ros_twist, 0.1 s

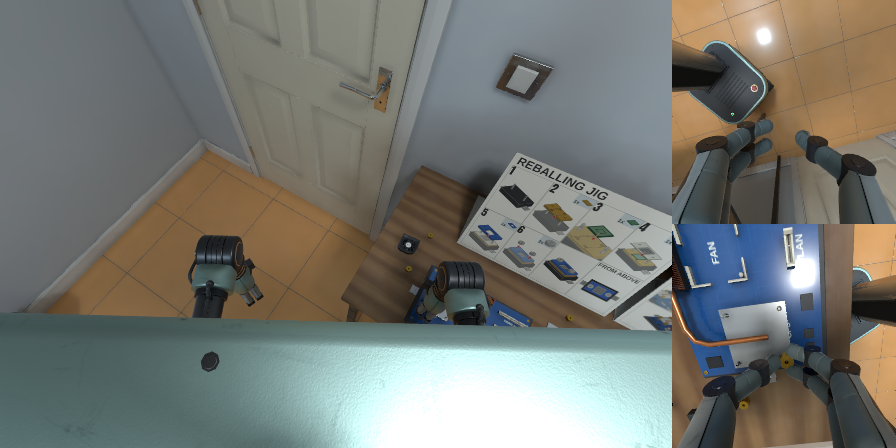R 286 -233 46, 0 0 -100, -82 57 0, 5, tips 0 -12 145, 12 11 146, -12 9 146. L 307 231 82, -3 3 -100, 77 64 -1, 24, tips 0 21 145, 12 -20 147, -12 -20 146. Base. Camera 113 1 872, 44 1 -90, 3 -100 0

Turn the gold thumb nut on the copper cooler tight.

right_twist: {linear: {x: 0.000, y: 0.000, z: 0.000}, angular: {x: 0.00, y: 0.00, z: -2.13}}
right_gripper: {position: 0.000}
right_thumb: {thumb_x: 0.000, thumb_y: 0.000, thumb_z: 0.000}
right_index: {index_x: 0.000, index_y: 0.000, index_z: 0.000}
right_middle: {middle_x: 0.000, middle_y: 0.000, middle_z: 0.000}
left_twist: {linear: {x: 0.000, y: 0.000, z: 0.000}, angular: {x: 0.00, y: 0.00, z: 0.00}}
left_gripper: {position: 0.024}
left_thumb: {thumb_x: 0.000, thumb_y: 0.000, thumb_z: 0.000}
left_index: {index_x: 0.000, index_y: 0.000, index_z: 0.000}
left_middle: {middle_x: 0.000, middle_y: 0.000, middle_z: 0.000}
cmd_vel: {linear: {x: 0.000, y: 0.000}, angular: {z: 0.00}}
